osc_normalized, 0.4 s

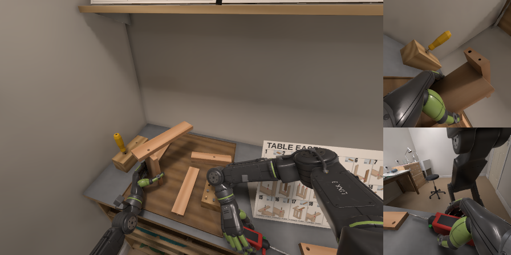R 242 -254 29, -42 -58 -70, -85 53 7, 52, tips 15 13 124, 21 80 125, 4 81 125, -13 82 121, -28 83 109. L 558 40 82, 49 -87 10, -87 -49 0, 82, tips 15 1 124, 21 -103 125, 4 -89 126, -12 -93 122, -28 -102 104. Base. Head -13 38. Camera 107 -20 636, 77 -17 -61, -22 -98 0

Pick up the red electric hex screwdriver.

[-0.001, -0.003, -0.001, 0.000, 0.000, 0.000, 0.11, -0.001, 0.033, 0.000, 0.000, -0.034, 0.000, 0.000, -0.032, 0.000, 0.000, -0.033, 0.000, 0.001, -0.036, 0.001, 0.000, 0.000, 0.000, 0.000, 0.000, 0.000, -0.38, 0.000, 0.000, 0.000, 0.000, 0.000, 0.000, 0.000, 0.000, 0.000, 0.000, 0.000, 0.000, 0.000, 0.000, 0.000, 0.000, 0.000, 0.000, 0.000, 0.000]
